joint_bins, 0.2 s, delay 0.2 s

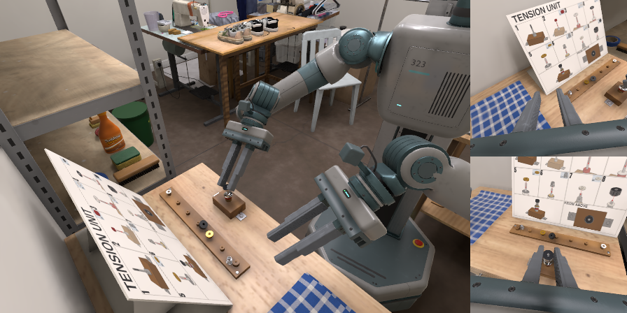R joints 28 47 -13 131 -143 89 42, 635 -350 88, 77 6 -64, -2 -99 -11, 23. L joints 72 11 -60 92 -133 69 28, 762 -123 161, 58 -53 -62, -67 -74 0, 37. Torso joints 635. Base. Camera 1024 -2 600, -60 -49 -63, -60 80 -4

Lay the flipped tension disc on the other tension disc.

126 127 128 128 127 127 127 29 128 128 128 128 128 128 128 73 127 128 128 128
